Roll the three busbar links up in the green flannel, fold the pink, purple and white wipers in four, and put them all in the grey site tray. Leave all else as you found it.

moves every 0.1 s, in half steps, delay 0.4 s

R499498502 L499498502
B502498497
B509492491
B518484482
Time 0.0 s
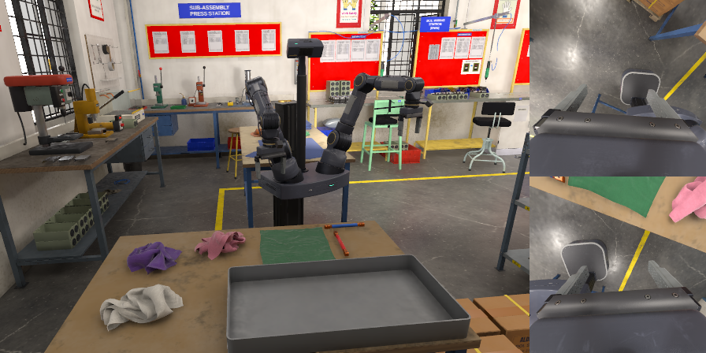C519 R504616599500600500413500450110e488530671 L672589666500600500413500450110e632531733

B527475472
B534468463
B540462457
B544458452
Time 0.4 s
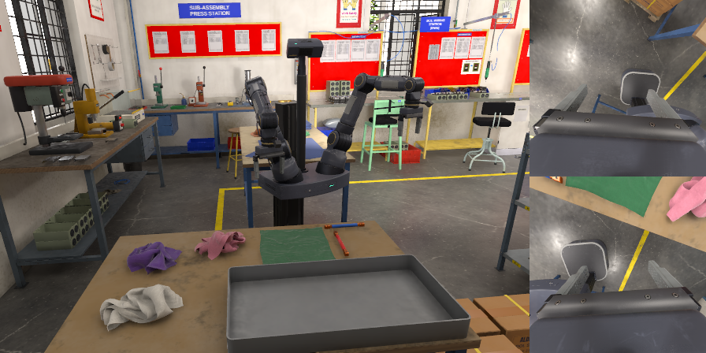C519 R502616598500600500412500452110e487530670 L671589662500600500412500452110e632531731

B548453447
B548453446
R499500502 B549452446
B547455449
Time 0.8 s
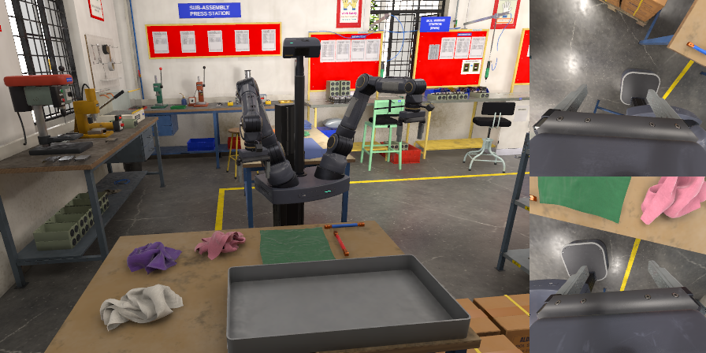C519 R487616586500600500408500460110e478530658 L661589634500600500408500460110e628531705

B545457451
B539463457
B533469464
B525476473
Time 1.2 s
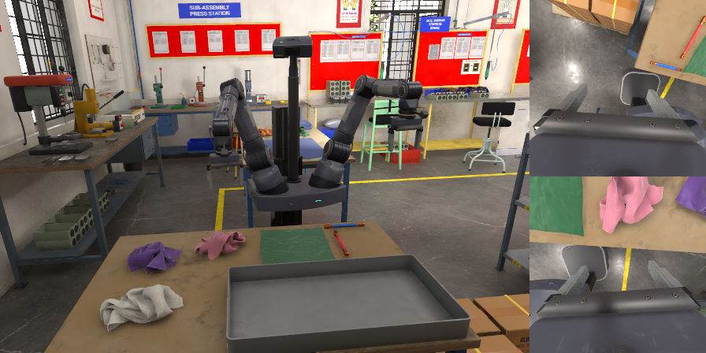C519 R456616569500600500403500476110e462530644 L636589587500600500403500476110e617531667

B516485482
B507493492
hold
hold
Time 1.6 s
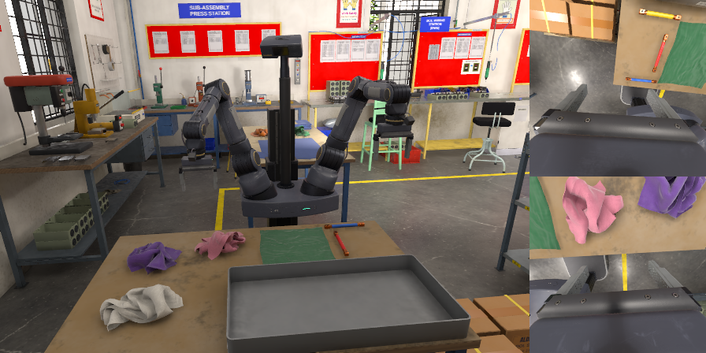C519 R433617560500600500401500488110e447530633 L614589557500600500401500488110e604531637

hold
hold
hold
hold
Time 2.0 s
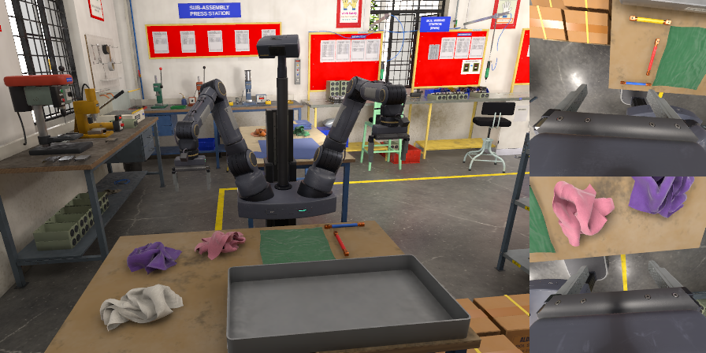C519 R429616559500600500401500490110e443530631 L610589552500600500401500490110e600531630

hold
L494506501500500500493
L487514499500500500485
L476526495
L467536492500500500484
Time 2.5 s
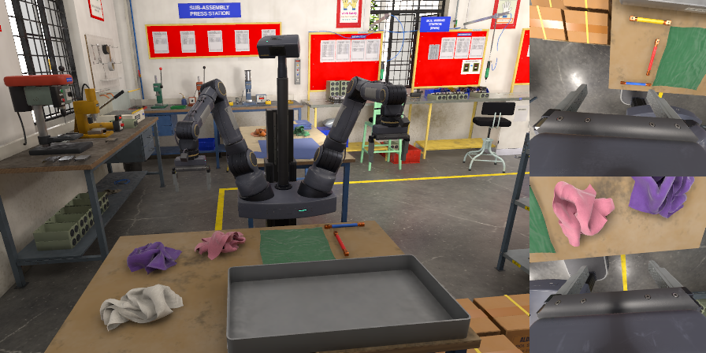C519 R429616559500600500401500490110e443530631 L610589552500600500401500490110e600531629

L458548490500502500500
L450558488500502500493
L445568487
L441574486498500500492
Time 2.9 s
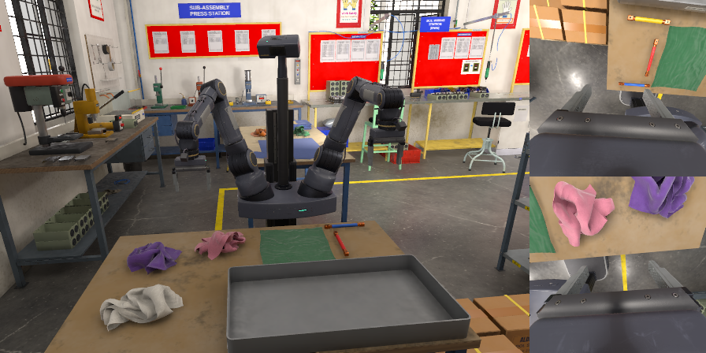C519 R429616559500600500401500490110e443530631 L607593551500600500401500490089e600531629

L437580485498502500500
L434584483498502500493
L434588483
L439586484500502500493
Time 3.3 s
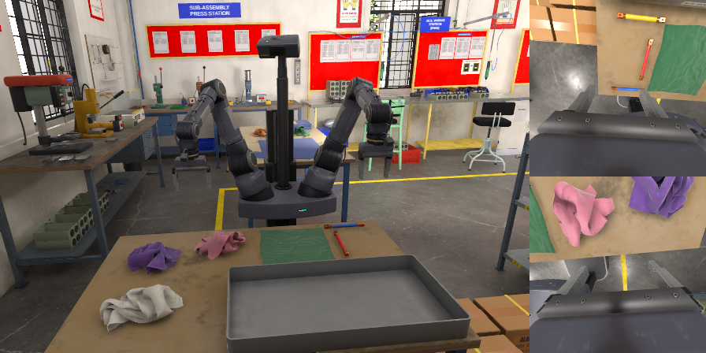C519 R429616559500600500401500490110e443530631 L596606548500600501400500491075e599531625

L443584485
L447582486498502500493
L454580489
L463574491498500500492
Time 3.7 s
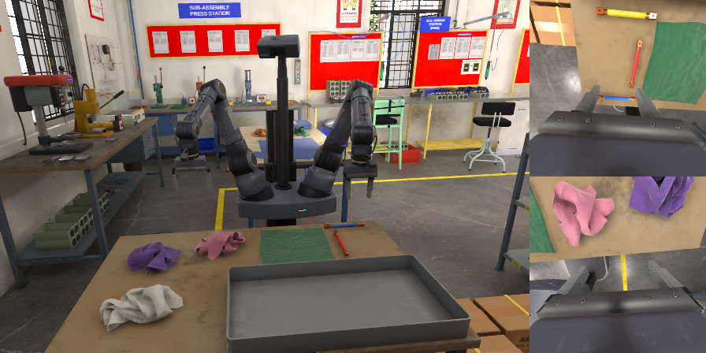C519 R429616559500600500401500490110e443530631 L583623544500600500400500492060e597533616

L474568494500500502500
L483560496
L494554499
L498550500
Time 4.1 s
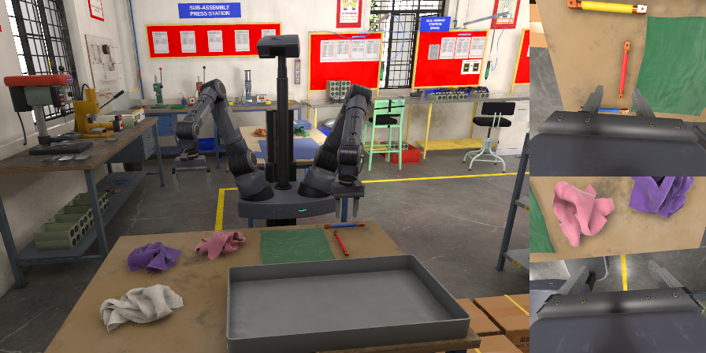C519 R429616559500600500401500490110e443530631 L572641541501600500400501493046e593536603

L500550502
L500550502
L500544502
L502540501
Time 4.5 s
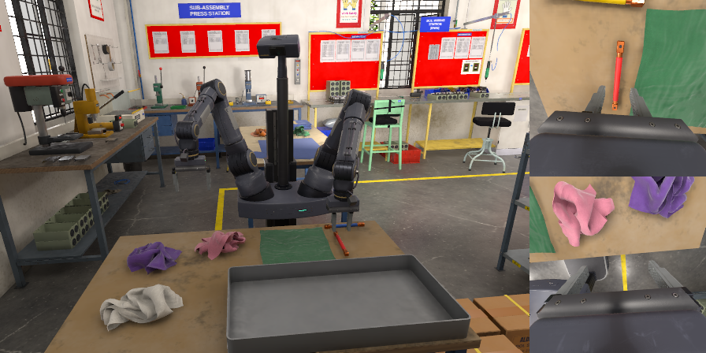C519 R429616559500600500401500490110e443530631 L569652540500600500400500493045e590541594

L502528501
L500518502
L500508502
hold
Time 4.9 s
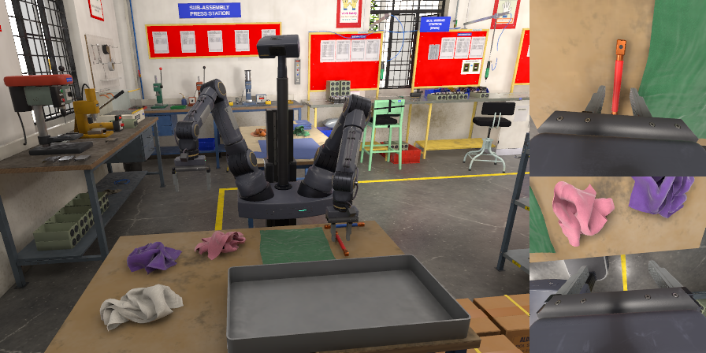C519 R429616559500600500401500490110e443530631 L569662540500600501400500493045e589545588

hold
hold
hold
hold
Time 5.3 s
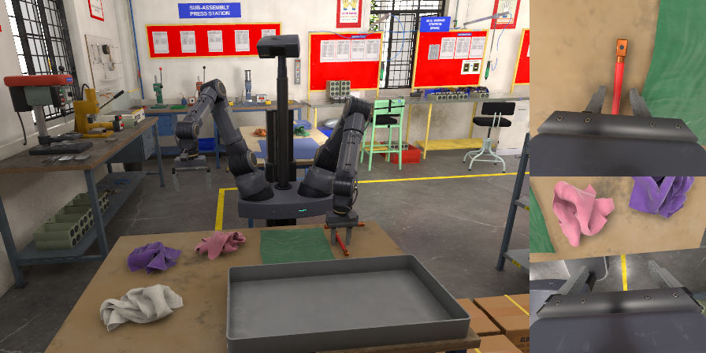C519 R429616559500600500401500490110e443530631 L569667540500600500400500493044e588547585

L501498504
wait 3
L500498502500500500460
L500498502500500500460
L500498500500500500460
hold
L500500502500500500465
hold
hold
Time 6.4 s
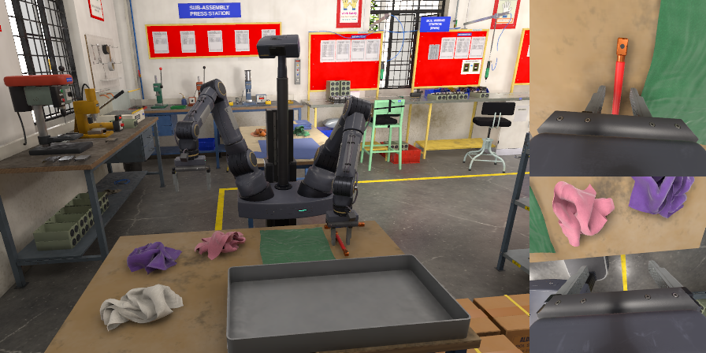C519 R429616559500600500401500490110e443530631 L569667540500600500400500493045e588547586

hold
hold
hold
hold
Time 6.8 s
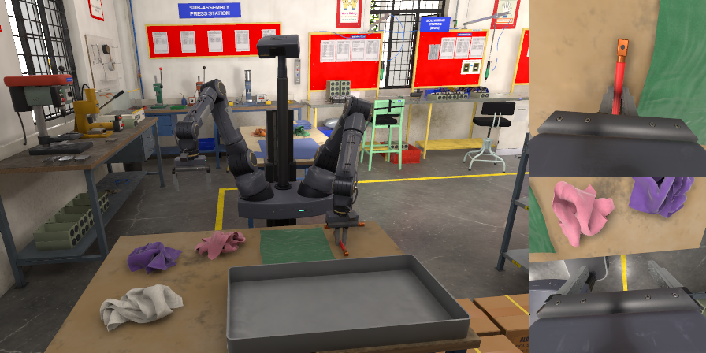C519 R429616559500600500401500490110e443530631 L569667540500600500400500493014e588547585

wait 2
L503490503
L503480503
L503468503
L501464506
L502468508
L504476509
L504488509500504500500
L504494509500506500500
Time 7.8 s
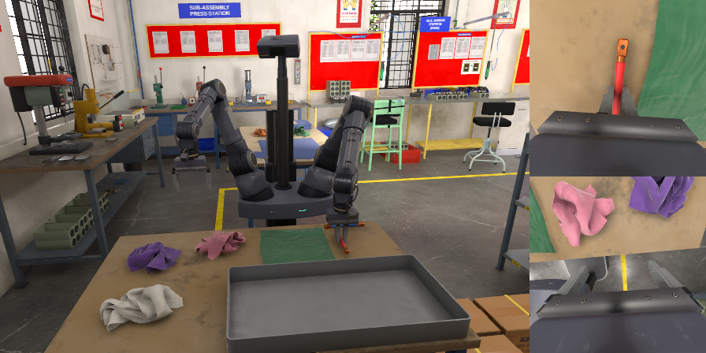C519 R429616559500600500401500490110e443530631 L569664540500600501400500493014e589545588

L505496511500510500500
L507496511498514500500
L507496513498518500500
L508496515500522500500
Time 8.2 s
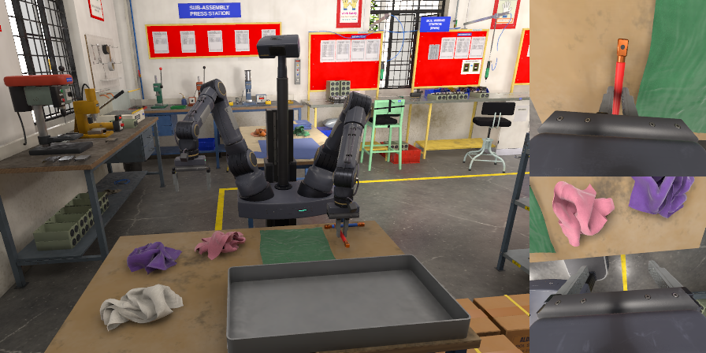C519 R429616559500600500401500490110e443530631 L570659542500600500400500494014e590543591

L506496515500524500500
L506496515500526500500
L508498517500530500500
L508498517500532500500
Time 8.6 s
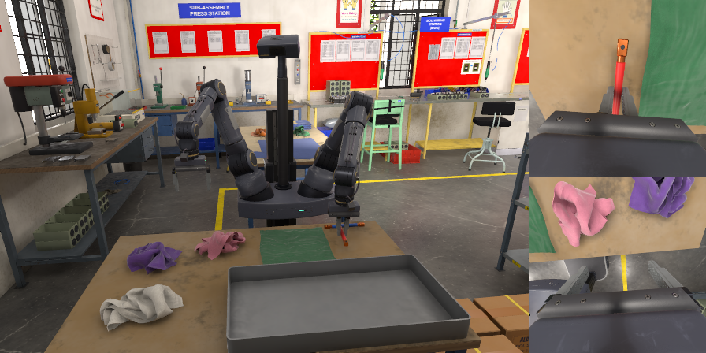C519 R429616559500600500401500490110e443530631 L571659544500600500400500503014e591542593

L508496517500534500500
L508496517500536500500
L509496518500536500500
L509498518500538500500
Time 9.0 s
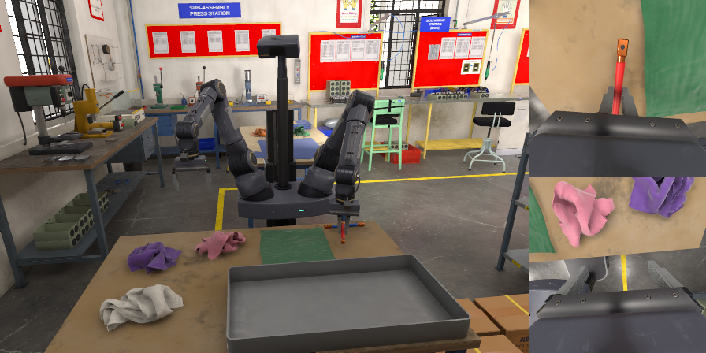C519 R429616559500600500401500490110e443530631 L572658546500600500402500519014e594542595

L509498518500538500500
L509498518500538500500
L507496521500538500500
L507496521500538500500
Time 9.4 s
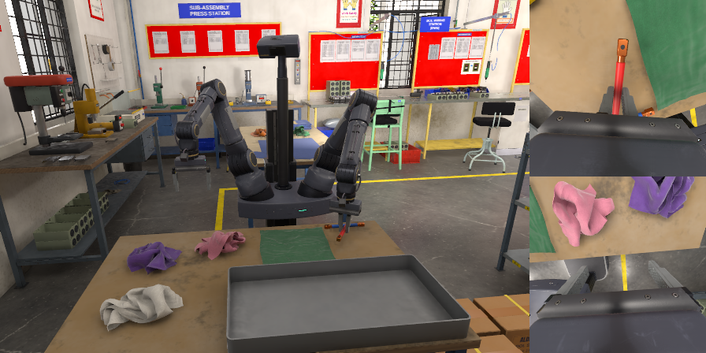C519 R429616559500600500401500490110e443530631 L574658550500600500411500546014e597541597

L509496518500540500500
L509498518500538500500
L507498519500536500500
L507498519500534500500
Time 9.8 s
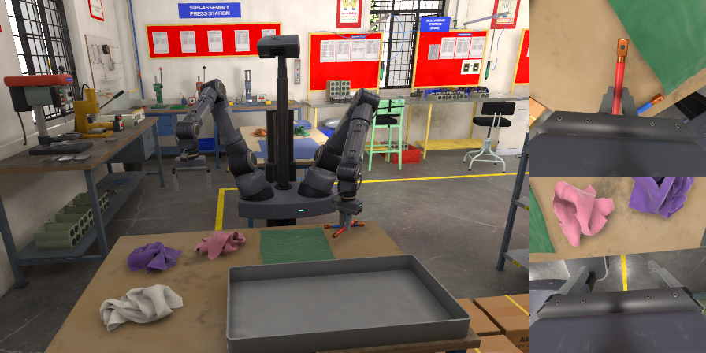C519 R429616559500600500401500490110e443530631 L575658553500600500424500566014e600541600

L506498517500532500500
L508498517500532500500
L508498517500530500500
L506498515500526500500
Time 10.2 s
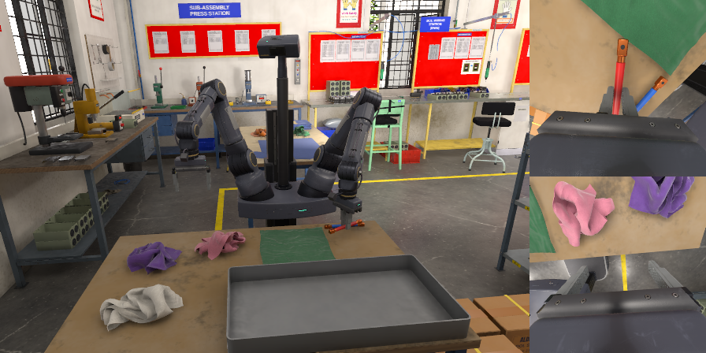C519 R429616559500600500401500490110e443530631 L577658557500600500448500586014e602540602

L506498515500522500500
L506498515500520500500
L506498515500518500500
L503498514500514500500
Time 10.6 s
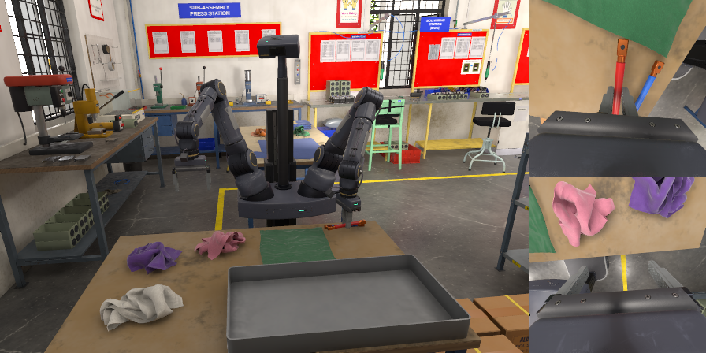C519 R429616559500600500401500490110e443530631 L579658560500600500469500595014e604540605

L503498512500510500500
L502498510
L502502510
L502510510498500500500
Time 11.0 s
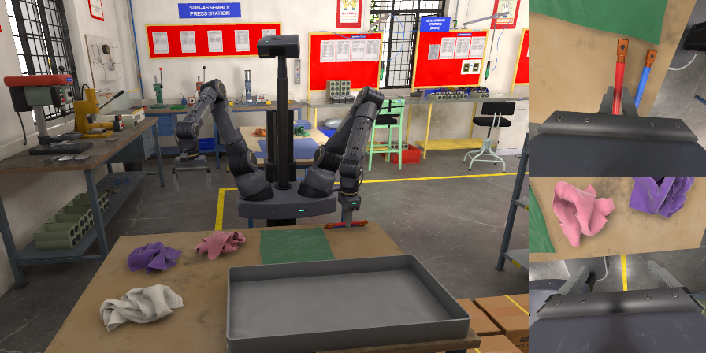C519 R429616559500600500401500490110e443530631 L580658563500600500484500599014e605540607

L502518510
L502524510
L502526510
L502526510
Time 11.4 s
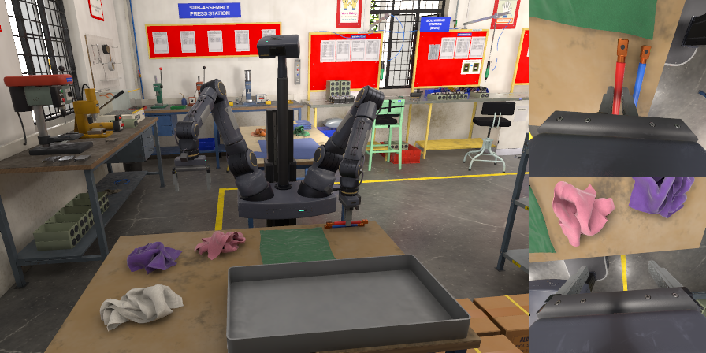C519 R429616559500600500401500490110e443530631 L580658565500600500488500599014e606539608

L499520506
L499514504
L500506502
hold
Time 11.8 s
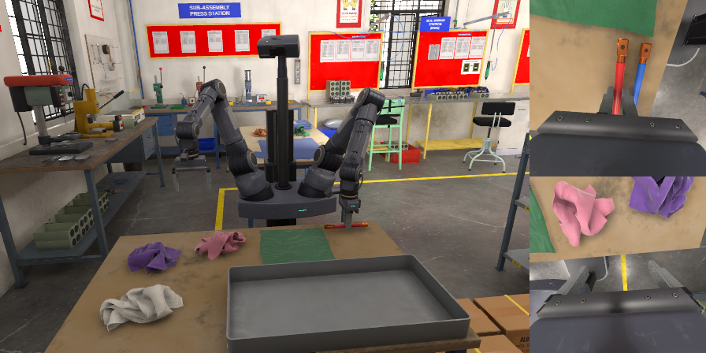C519 R429616559500600500401500490110e443530631 L581662566500600500488500599014e606541605

L500498502
hold
hold
hold
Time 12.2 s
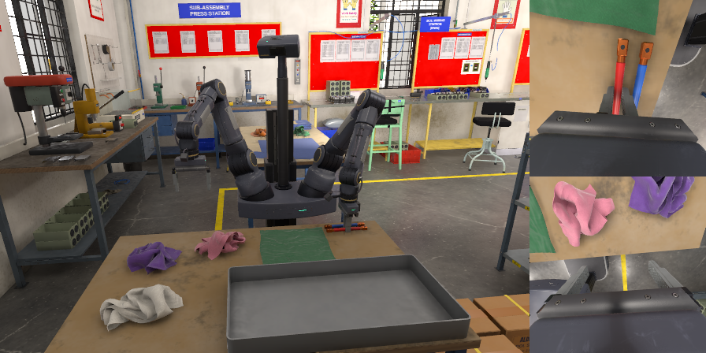C519 R429616559500600500401500490110e443530631 L581667567500600500488500599014e606542602

L500500502500500500510
hold
L500500502500500500509
hold
L500496502
L500482500
L500466500
L500458498
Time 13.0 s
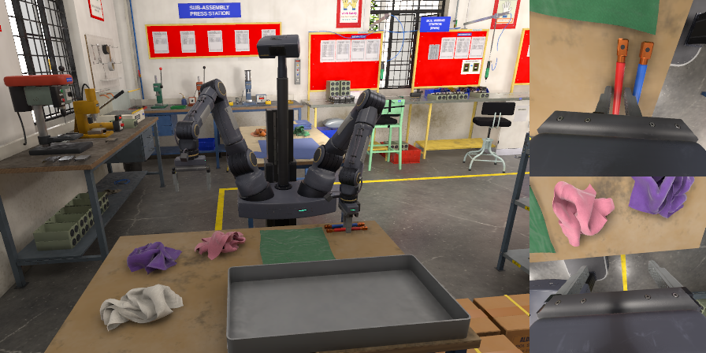C519 R429616559500600500401500490110e443530631 L581667567500600500488500599024e606542602

L501458494
L502470483
L505484468
L504492448
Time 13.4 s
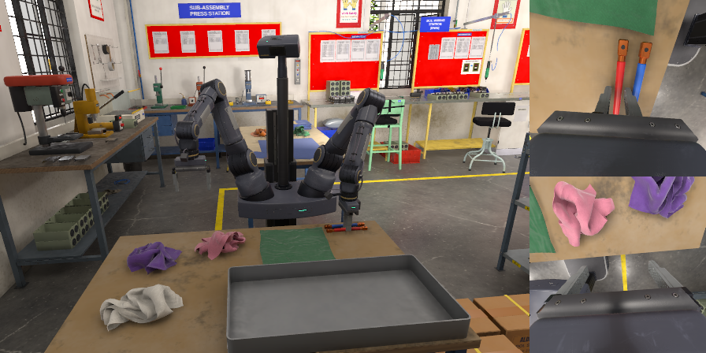C519 R429616559500600500401500490110e443530631 L581663567500600500488500599023e606541605

L505494427500502500503
L507494410
L506494400
L508494389
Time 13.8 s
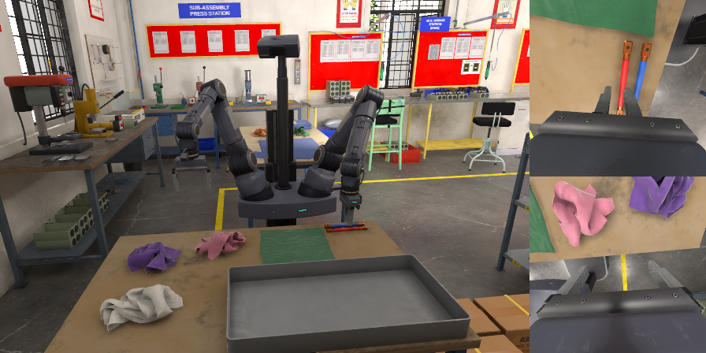C519 R429616559500600500401500490110e443530631 L581657563500600500488500599023e606539608

L508496387
L508496387500502500500
L507496391
L507498404e493554444
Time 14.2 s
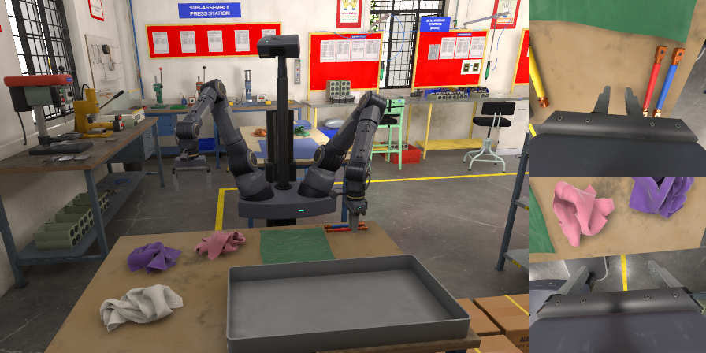C519 R429616559500600500401500490110e443530631 L582656545500600500489500599026e606545598

L506498416498500500506
L507498437
L503498454
L502508475498500499500
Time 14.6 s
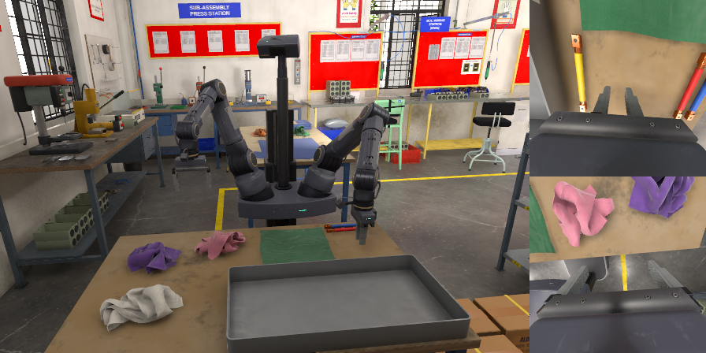C519 R429616559500600500401500490110e443530631 L584655522500600501490499600026e605555585

L503522485
L502538493
L503546495
L501544498
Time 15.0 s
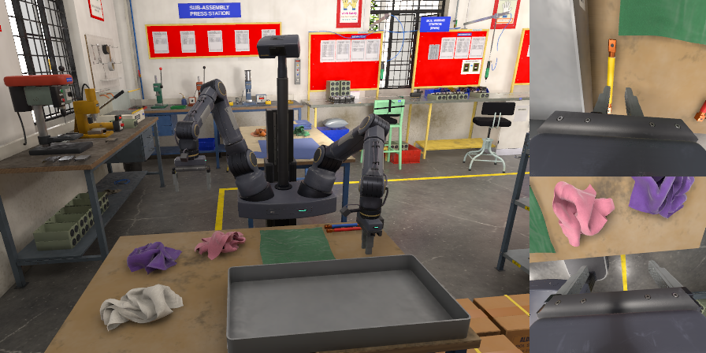C519 R429616559500600500401500490110e443530631 L585655509500600501490499600026e603564576

L501532498
L500516500
hold
hold
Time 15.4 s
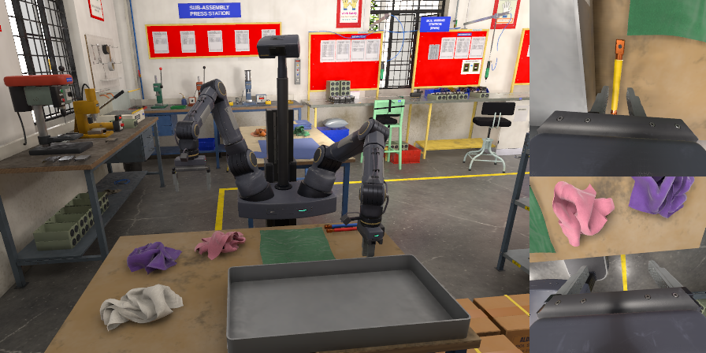C519 R429616559500600500401500490110e443530631 L585662505500600500490500600032e602568573

L499498502500500500468
hold
L500498502
hold
hold
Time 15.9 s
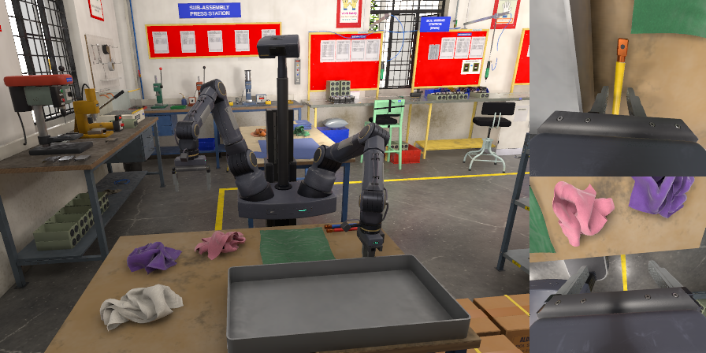C519 R429616559500600500401500490110e443530631 L585667505500600500490500600032e602571572

hold
hold
hold
hold
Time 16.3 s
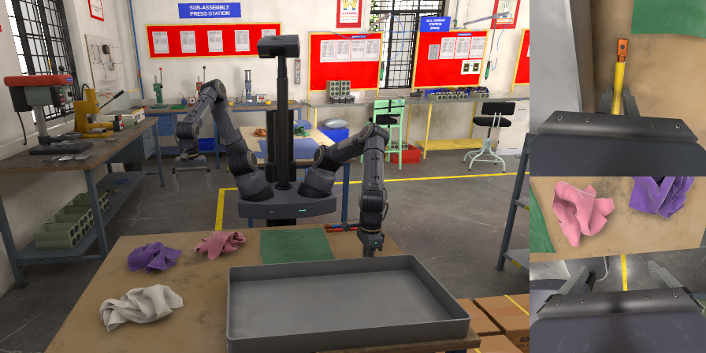C519 R429616559500600500401500490110e443530631 L585667505500600500490500600018e602571572

hold
L499484504
L499468506
L498458511
L500460516
L498472525
L497488538
L497498556
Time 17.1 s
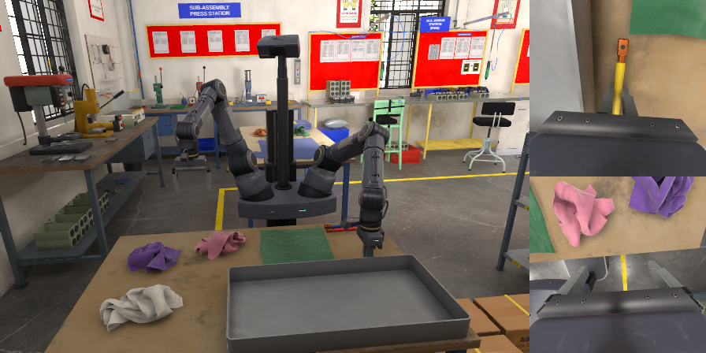C519 R429616559500600500401500490110e443530631 L585664505500600500490500600014e602569573

L498498575
L497498587
L495498596
L494498602500498502500
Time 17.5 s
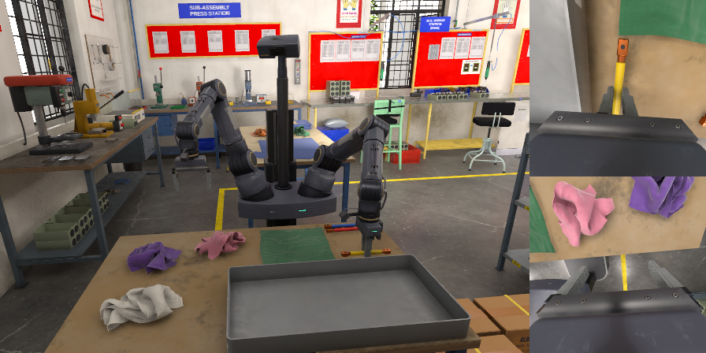C519 R429616559500600500401500490110e443530631 L584659509500600500490500600014e603563577

L493496605
L495496598
L496498592
L495498581502498500500
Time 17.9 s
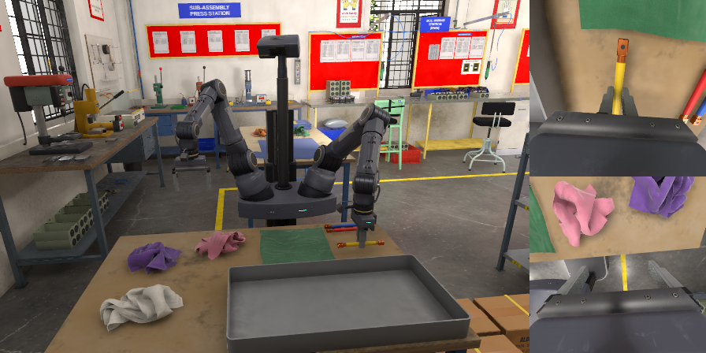C519 R429616559500600500401500490110e443530631 L584659526500600500490500600014e606554586

L496498567
L497502546
L499506529500500500500
L500518516
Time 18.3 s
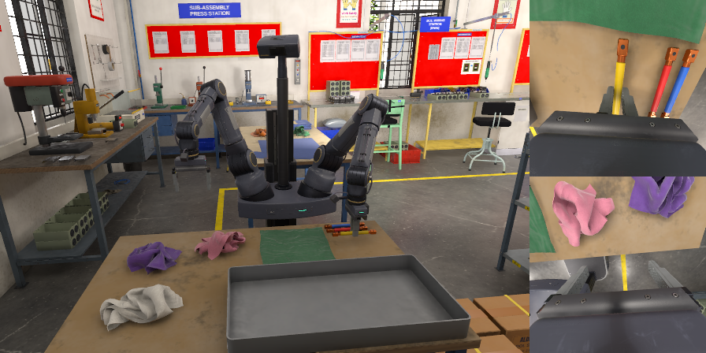C519 R429616559500600500401500490110e443530631 L582659547500600500489500599014e607546598

L499530513
L500534508
L500526508
L499512504
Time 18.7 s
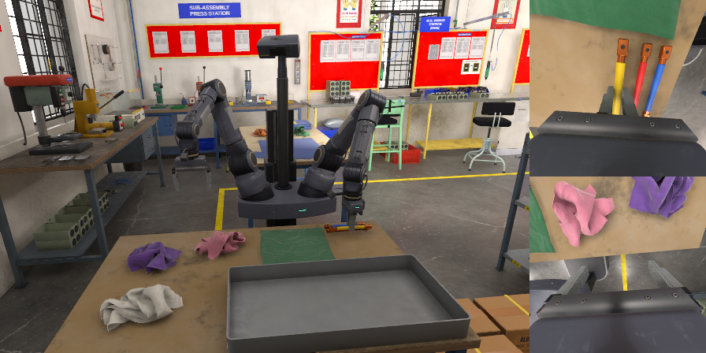C519 R429616559500600500401500490110e443530631 L582660557500600500488500599014e606542602

L500504502
hold
L500498502
hold
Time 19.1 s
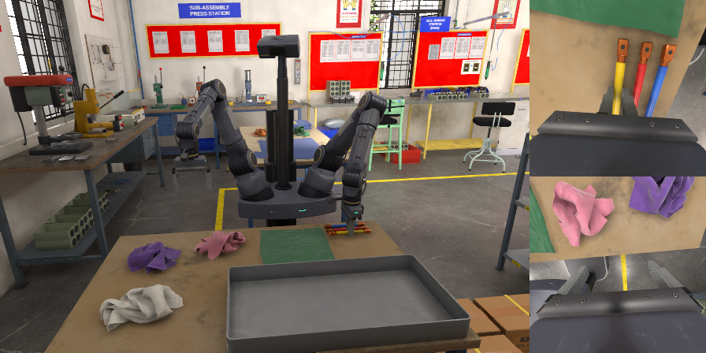C519 R429616559500600500401500490110e443530631 L582666558500600500489500599014e606545599

hold
L500500502500500500510
hold
L500498502500500500509
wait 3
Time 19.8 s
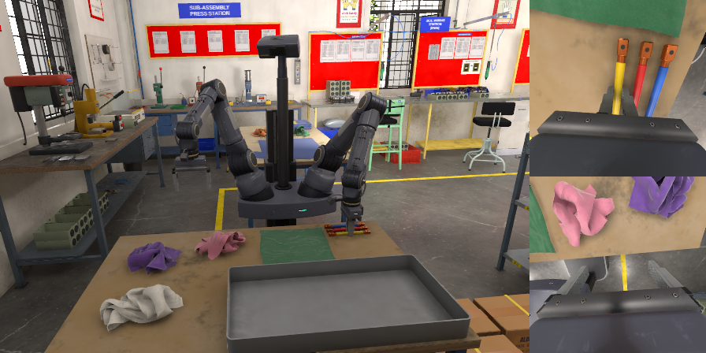C519 R429616559500600500401500490110e443530631 L582667559500600500489500599014e606545598

hold
L500488502
L500476502
L500468502
L501468504500500500516
L499478506
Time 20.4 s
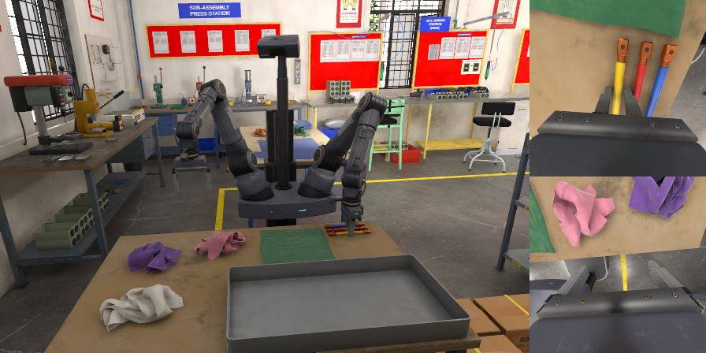C519 R429616559500600500401500490110e443530631 L582667559500600500489500599023e606545598

L500490510500500500532
L499498515
L498498519500500500537
L497498523
